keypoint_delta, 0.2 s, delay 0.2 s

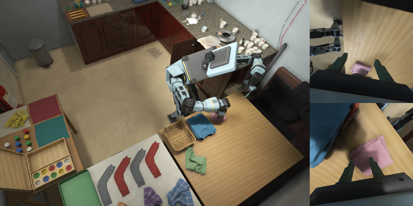R 604 1524 915, 2 100 6, 8 -6 99, 45. L 848 1452 1112, -30 94 -15, 45 0 -89, 79. Base. Camera 2361, 2 83 56, 100 -3 0

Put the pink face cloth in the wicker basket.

R511493538506497488483504488 L500501500
